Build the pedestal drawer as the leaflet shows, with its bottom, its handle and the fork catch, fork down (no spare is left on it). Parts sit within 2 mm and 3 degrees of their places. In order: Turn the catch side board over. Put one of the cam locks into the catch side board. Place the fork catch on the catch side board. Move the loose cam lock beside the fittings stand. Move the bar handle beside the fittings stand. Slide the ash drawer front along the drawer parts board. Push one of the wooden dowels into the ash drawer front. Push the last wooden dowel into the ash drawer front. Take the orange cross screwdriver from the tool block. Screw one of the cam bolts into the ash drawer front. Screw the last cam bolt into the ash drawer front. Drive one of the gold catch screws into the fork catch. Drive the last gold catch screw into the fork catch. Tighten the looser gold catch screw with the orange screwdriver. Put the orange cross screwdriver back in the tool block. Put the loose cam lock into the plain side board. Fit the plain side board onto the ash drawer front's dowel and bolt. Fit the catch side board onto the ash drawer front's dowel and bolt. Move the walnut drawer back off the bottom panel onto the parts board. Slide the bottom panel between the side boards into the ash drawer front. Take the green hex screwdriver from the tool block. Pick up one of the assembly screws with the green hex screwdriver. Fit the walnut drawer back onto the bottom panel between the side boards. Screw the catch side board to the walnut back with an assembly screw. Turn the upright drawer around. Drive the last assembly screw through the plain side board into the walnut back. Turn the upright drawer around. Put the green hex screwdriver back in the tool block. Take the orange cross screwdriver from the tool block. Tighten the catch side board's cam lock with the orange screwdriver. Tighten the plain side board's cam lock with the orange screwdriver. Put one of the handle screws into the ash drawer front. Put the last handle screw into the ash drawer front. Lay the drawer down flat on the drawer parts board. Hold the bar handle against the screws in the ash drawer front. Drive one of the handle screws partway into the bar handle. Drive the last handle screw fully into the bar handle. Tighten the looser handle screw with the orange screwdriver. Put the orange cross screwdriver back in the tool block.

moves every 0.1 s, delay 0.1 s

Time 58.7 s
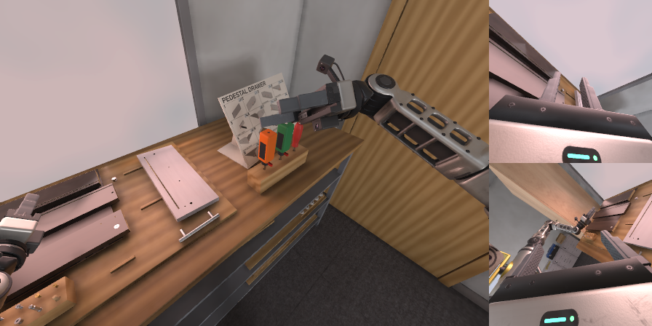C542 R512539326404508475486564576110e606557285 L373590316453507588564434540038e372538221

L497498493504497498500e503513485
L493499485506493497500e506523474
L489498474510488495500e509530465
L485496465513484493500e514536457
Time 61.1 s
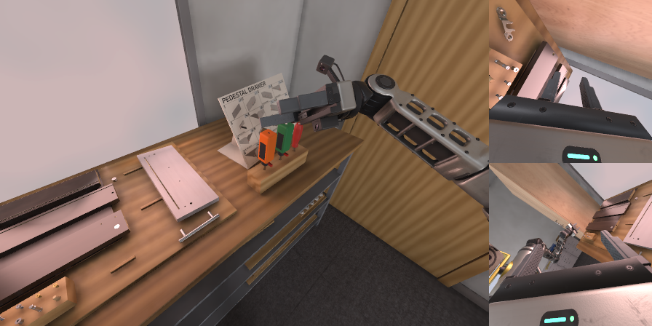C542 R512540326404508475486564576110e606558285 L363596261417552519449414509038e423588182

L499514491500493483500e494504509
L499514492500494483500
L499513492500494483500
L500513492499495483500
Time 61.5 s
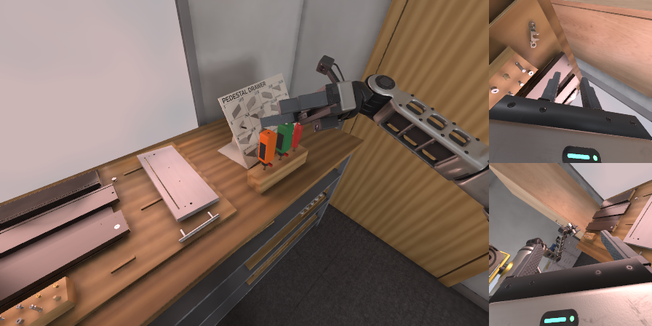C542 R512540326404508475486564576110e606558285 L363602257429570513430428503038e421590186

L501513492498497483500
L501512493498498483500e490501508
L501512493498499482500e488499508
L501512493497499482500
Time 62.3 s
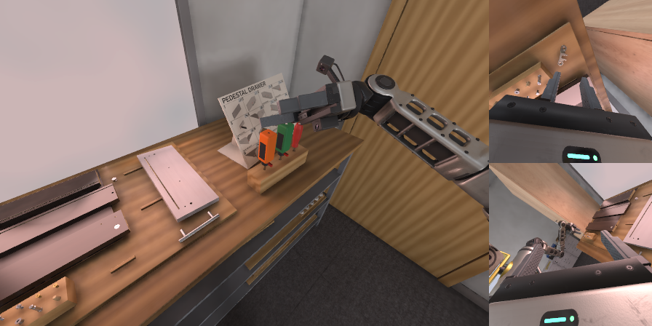C542 R512540326404508475486564576110e606558285 L364612251475597504403475502038e413592195

L502510493497499483500e482487497
L501507495498499487500e485489498
L501504497499500491500e490492497
L501502498499500495500e495495498
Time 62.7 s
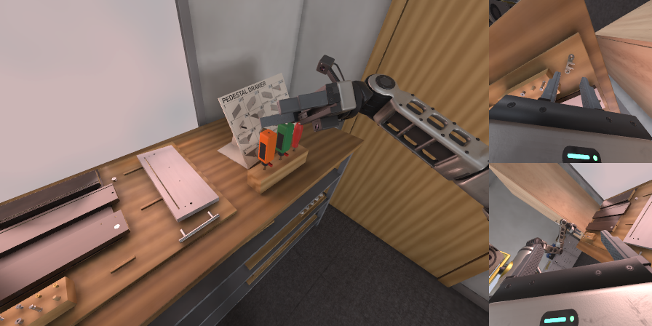C542 R512540326404508475486564576110e606558285 L364615248497600501400497502038e407587194

L500501499
hold
hold
L500507499e499496494
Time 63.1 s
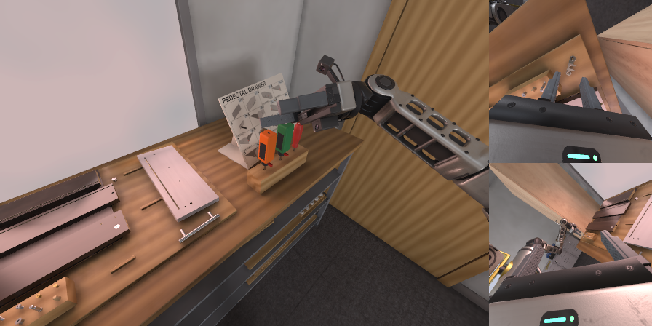C542 R512540326404508475486564576110e606558285 L364616248500600500400500502038e405586194

L500514498500501500500e499493489
L500522498500502500500e502496491
L500527499501502500500
L499524499
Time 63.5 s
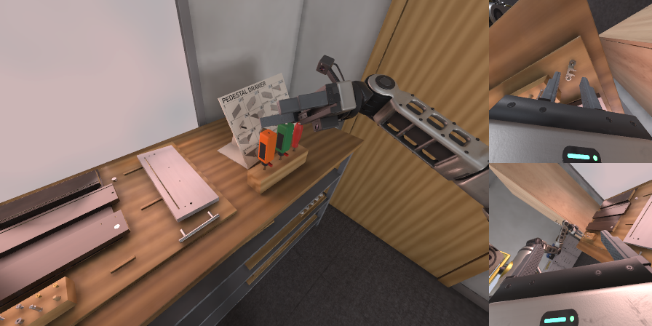C542 R512540326404508475486564576110e606558285 L364623247500600500400500504038e405584191

L500518499500501500500
L500512500
L500507500
L500503500
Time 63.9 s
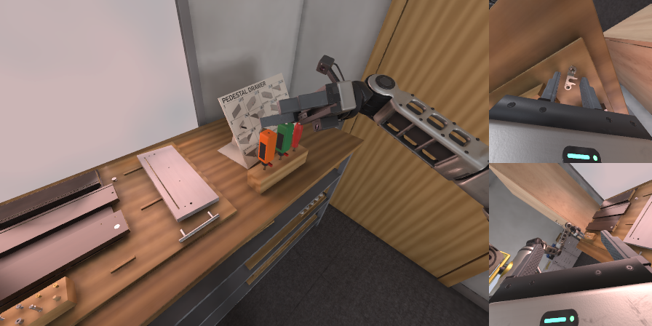C542 R512540326404508475486564576110e606558285 L364631247500600500400500505038e408585190

L500501500
hold
L500500500500500500462
hold
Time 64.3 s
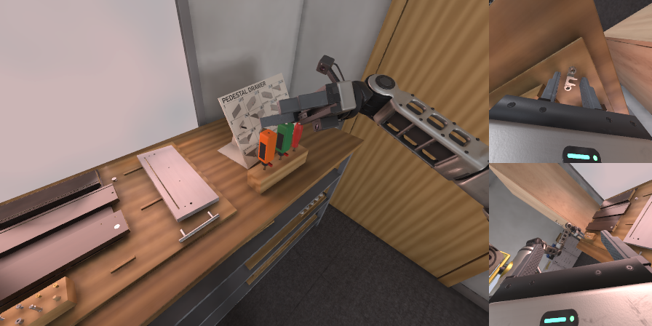C542 R512540326404508475486564576110e606558285 L364631247500600500400500505020e408586190

hold
hold
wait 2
L500492500
L500482500
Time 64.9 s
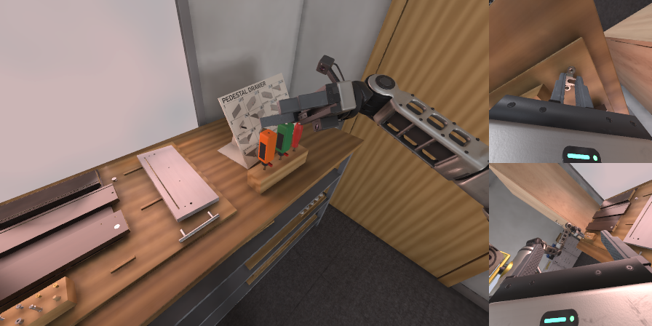C542 R512540326404508475486564576110e606558285 L364631247500600500400500505018e408586190

L499471501500501500500
L499466503500503500500e484485497
L497472508500508500500e477478496
L496483513500513500500e476476498
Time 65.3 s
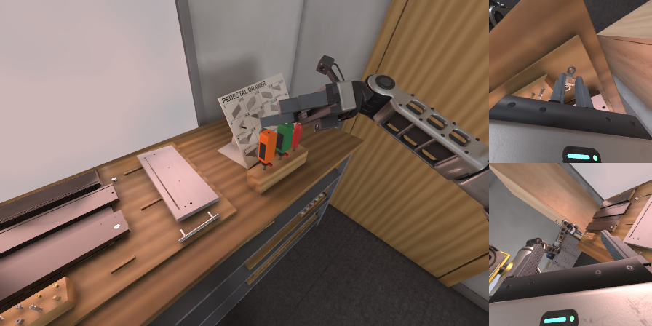C542 R512540326404508475485564576110e606558285 L364617249500600500401500511018e401580189

L495492516500516500500e477478502
L495495517500518500500e481483507
L495497517500519500500e484488510
L495497518501518500500
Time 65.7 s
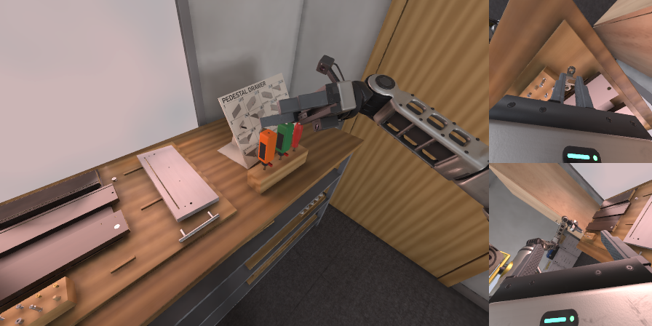C542 R512540326404508475485564576110e606558285 L361614256500600500407500537018e393572192

L495497518500518500500
L495496518500519500500
L494496518500518500500
L495497517500518500500
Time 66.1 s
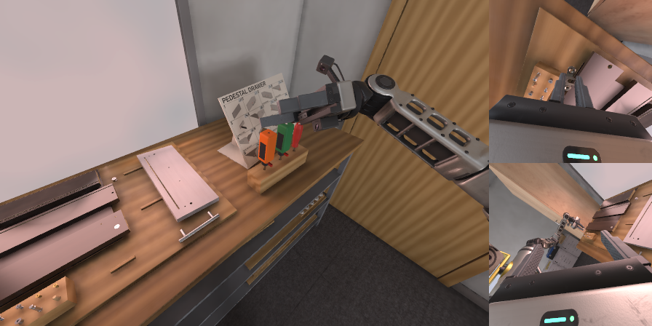C542 R512540326404508475486564576110e606558285 L360613263500600500419500559018e388569196

L495497517501518500500
L495496517501518500500
L495496517500518500500
L494497518500518500500
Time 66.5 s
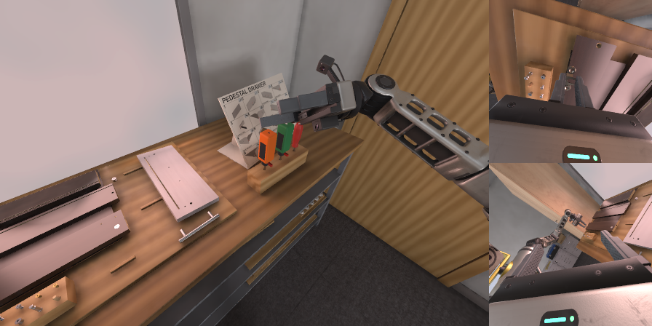C542 R512540326404508475486564576110e606558285 L357612270500600500438500579018e383564202

L494497518500518500500
L495496517500518500500e489482514
L495496517500518500500e490482514
L495497518500519500500
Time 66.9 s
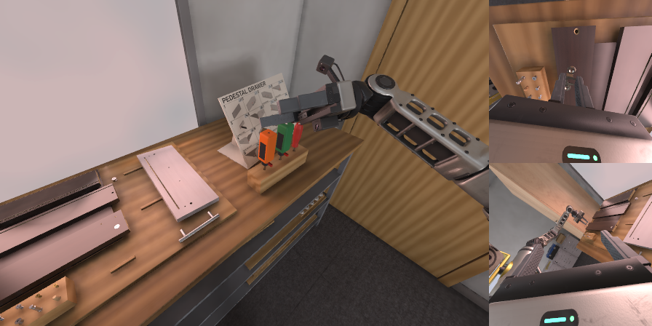C542 R512540326404508475486564576110e606558285 L355610279500600500466500594018e377556211

L495497518501519500500
L495496518501518500500
L495496518500518500500
L494496517500518500500
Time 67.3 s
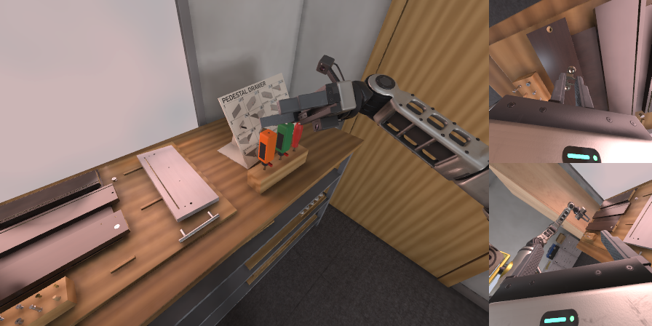C542 R512540326404508475486564576110e606558285 L352609287500600500494500600018e374548218

L494497517500518500500
L495498517500518500500
L495497518500518500500
L495497518500518500500
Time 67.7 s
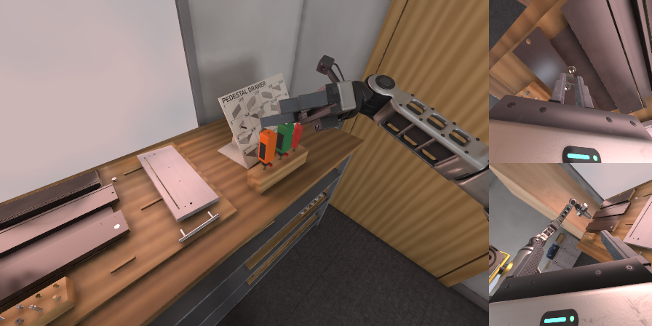C542 R512540326404508475486564576110e606558285 L350607294500600500521500598018e374551227

L497497517501518500500
L499497516501518500500
L503498513500518501500
L508500511500518501500
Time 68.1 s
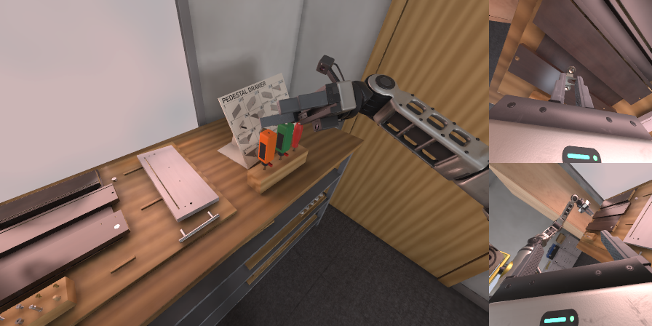C542 R512540326404508475486564576110e606558285 L349606301500600500544500590018e376554233

L513501509500518500500
L515501508500518500500
L516501508500518500500
L517501508500518500500
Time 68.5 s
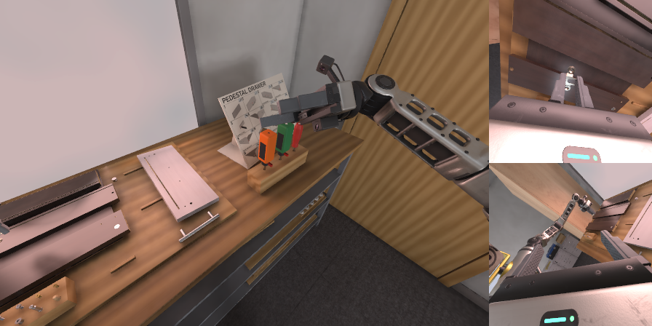C542 R512540326404508475486564576110e606558285 L356606305500600500570500572018e377556236

L517502508500518500500
L517502508500518500500
L517501508500518499500
L516501507500518499500
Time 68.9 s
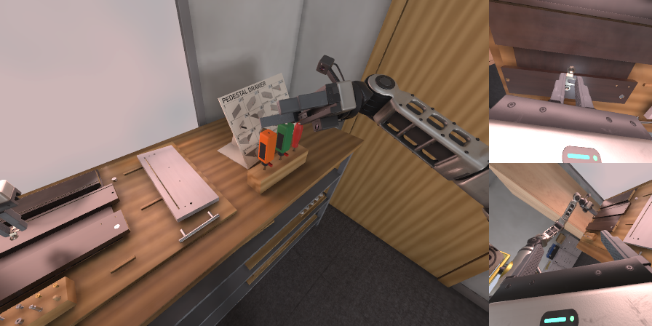C542 R512540326404508475486564576110e606558285 L362607308500600500585500553018e377557237

L517502507500518500500
L517502508500518500500
L517501508500519500500
L516501507500518500500
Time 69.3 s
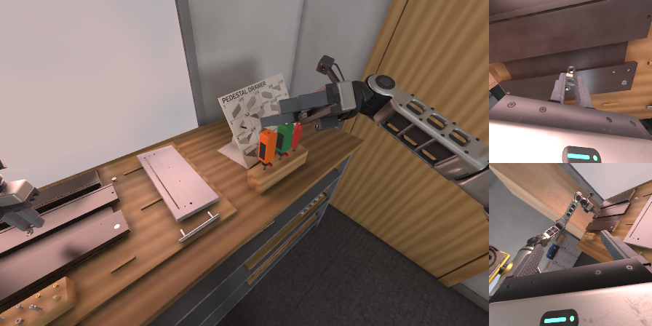C542 R512540326404508475485564576110e606558285 L370608312500600500596500527018e378559240

L516502508500518500500
L517502508500518500500
L517502508500518500500
L517501508500518500500
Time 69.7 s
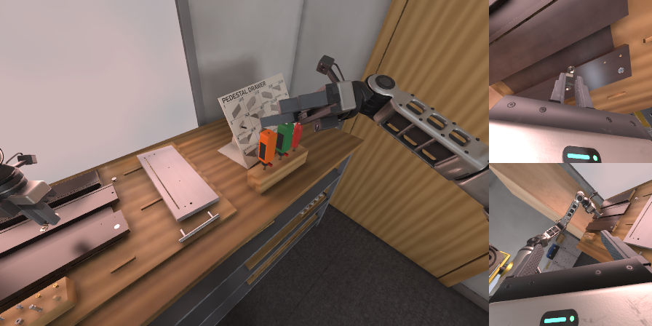C542 R512540326404508475486564576110e606558285 L377609315500600500600500499018e380560243

L517501507500518500500
L516501507500518500500
L516502508500518500500
L517502508500518500500
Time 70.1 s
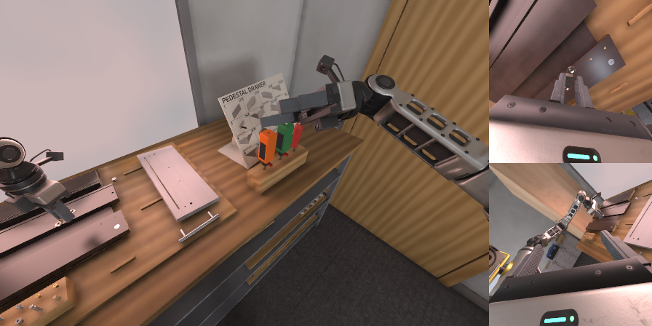C542 R512540326404508475486564576110e606558285 L385609319500600500595500468018e382562247

L517501508500519500500
L517501507500518500500
L517502507500518500500
L516502508500518500500
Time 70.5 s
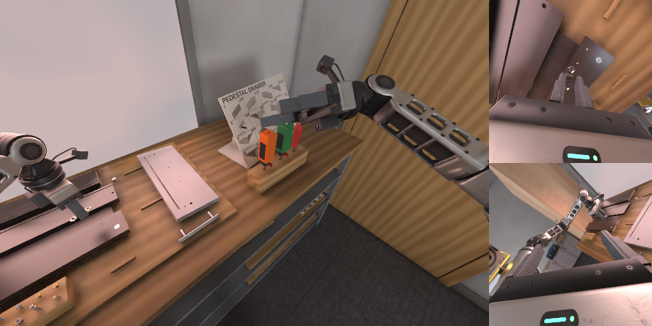C542 R512540326404508475486564576110e606558285 L393610322500600500582500443018e384564251

L516502508500517500500
L515504507500516500500
L511508505500512500500
L506512503500507500500
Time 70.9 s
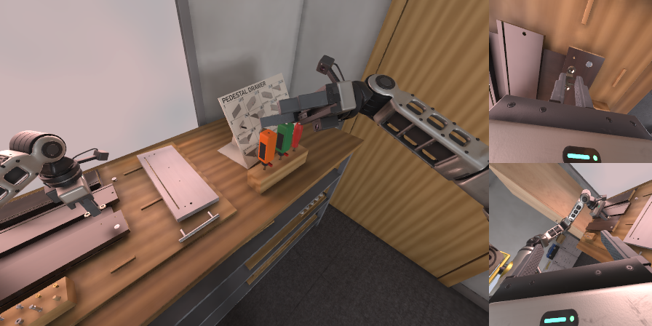C542 R512540326404508475486564576110e606558285 L399611325499600500567500426018e386564254

L502511501500503500500
L501509500
hold
hold
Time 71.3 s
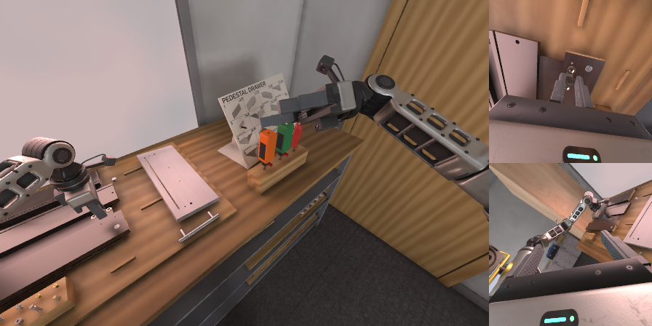C542 R512540326404508475486564576110e606558285 L400616325499600500564500423018e387566255

hold
L500502500
L500504500
L500508500
L500510500500501499500
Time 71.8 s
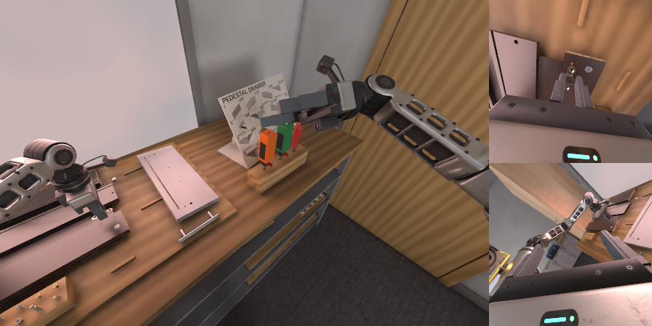C542 R512540326404508475486564576110e606558285 L400617325499600500564500423018e388566254

L500512500
L500512499
L501510499
L501508500
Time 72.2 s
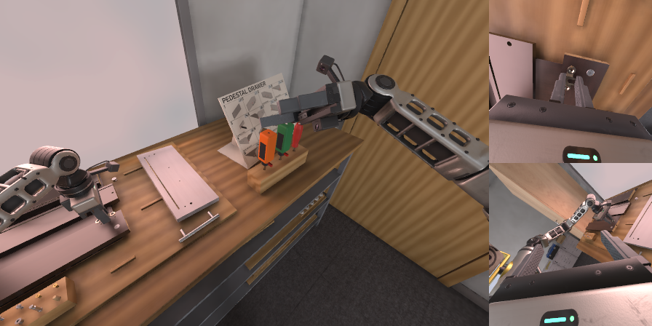C542 R512540326404508475486564576110e606558285 L400622325500600500564500423018e388568254

L500505500
L500503500
hold
L500501500500500500511
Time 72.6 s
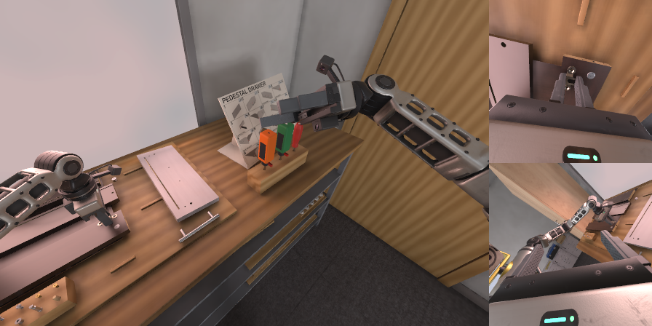C542 R512540326404508475486564576110e606558285 L400624325500600500564500423018e389569254

hold
hold
hold
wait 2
L500492500
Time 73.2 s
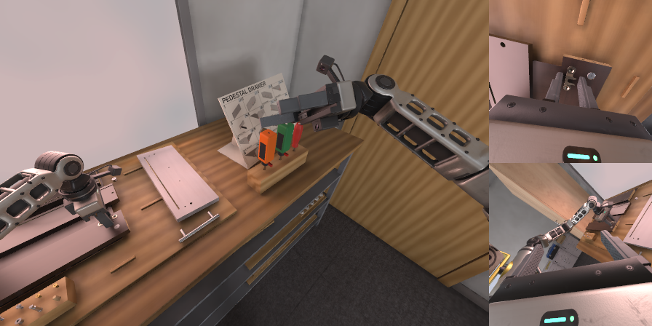C542 R512540326404508475486564576110e606558285 L400624325500600500564500423029e389569254

L500483501
L498475503501498500500
L497472506503496500500
L495480512505492499500
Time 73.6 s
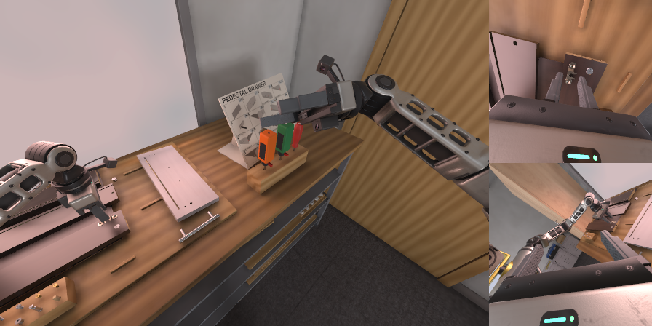C542 R512540326404508475485564576110e606558285 L400616326500600501565501424029e388567254

L493491517507488498500
L492499521508485498500
L491501522509484498500
L491501522509484498500
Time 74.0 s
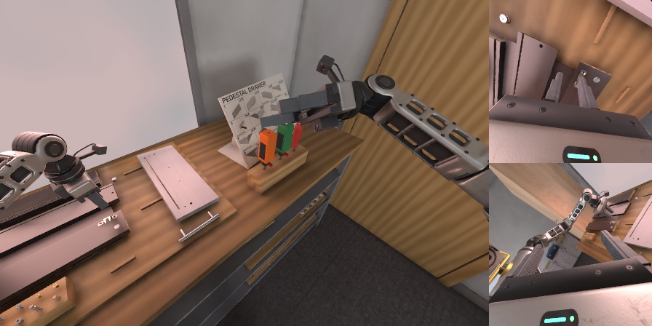C542 R512540326404508475486564576110e606558285 L396612335501599514580507441029e388566256

L491502522509485498500
L490502522510485498500
L489501522510484498500
L490501522509484498500
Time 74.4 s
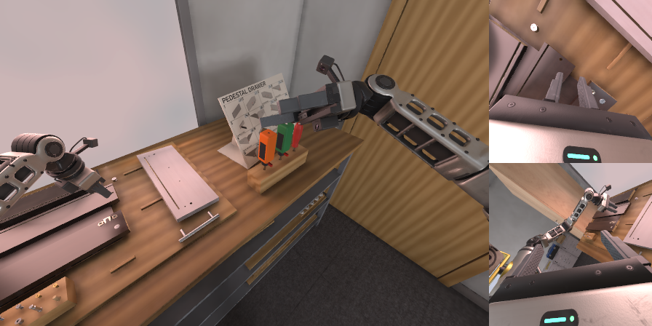C542 R512540326404508475486564576110e606558285 L392613344500596527591511460029e390568257

L491501522509484498500
L490501522509484499500
L490501522509485499500
L489501522510485498500
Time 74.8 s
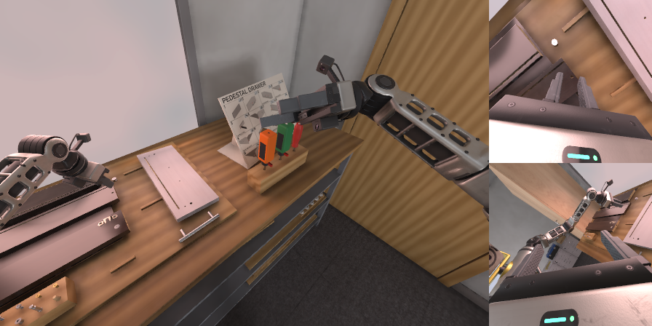C542 R512540326404508475486564576110e606558285 L387614355494591540599512488029e394570261

L489501521510484498500
L489500521509484498500
L490500522509485498500
L490501521509485498500
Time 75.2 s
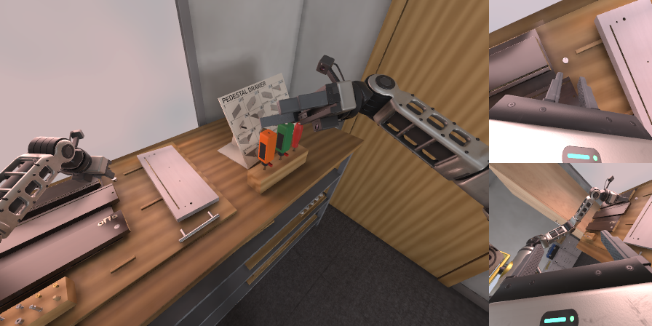C542 R512540326404508475486564576110e606558285 L383614363487586549599509510029e396571264

L489501520509484498500
L489500520509484499500
L490500519509486499500
L492500514507490499500
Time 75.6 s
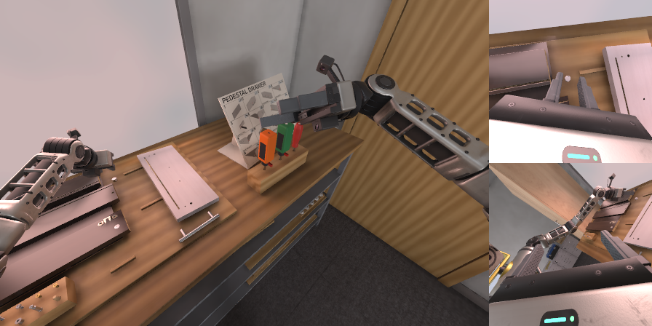C542 R512540326404508475486564576110e606558285 L378614373476579557593502536029e403571271

L495501508504493499500
L498500504
hold
L500500500
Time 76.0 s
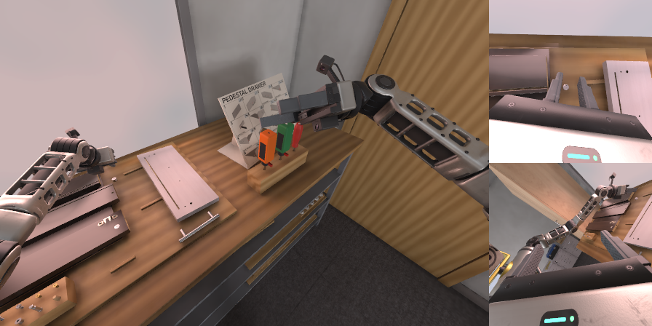C542 R512540326404508475486564576110e606558285 L376614375473577558591500542029e405571272

hold
L500501500
L500507500
L500514499
L500522498
L500527498501499501500
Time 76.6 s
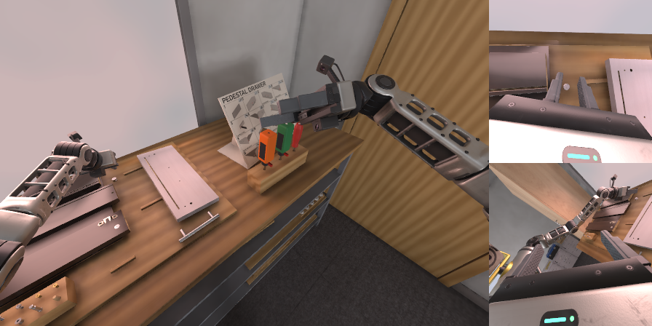C542 R512540326404508475486564576110e606558285 L376619375473577558591500542029e405571273

L500525499
L501519500500500500500
L500511500
L500506500
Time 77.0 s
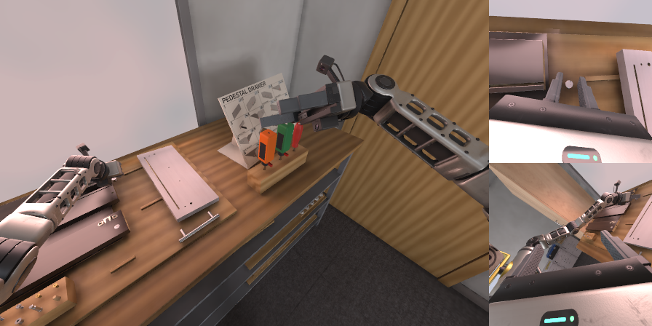C542 R512540326404508475486564576110e606558285 L376629375472576558590500543029e409573274

L500503500
hold
hold
L500500500500500500471
